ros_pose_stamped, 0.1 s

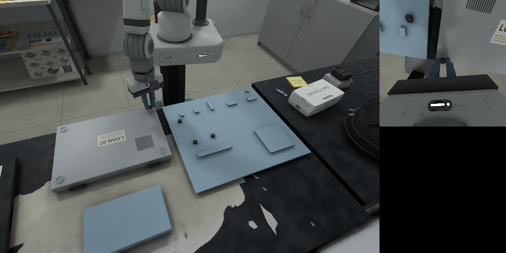R 419 -137 59, 0 1 -100, 43 -90 -1, 14. Base. Camera 942 -93 536, -64 13 -76, 17 99 3
pose: {position: {x: 0.4192, y: -0.1372, z: 0.0593}, orientation: {x: -0.975, y: -0.222, z: -0.002, w: 0.004}}
gripper: {position: 0.0142}
base: {forward: 0.0000, left: 0.0000, turn_left: 0.000}

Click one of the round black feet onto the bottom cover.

pose: {position: {x: 0.4174, y: -0.1405, z: 0.0558}, orientation: {x: -0.975, y: -0.222, z: -0.001, w: 0.002}}
gripper: {position: 0.0067}
base: {forward: 0.0000, left: 0.0000, turn_left: -0.001}
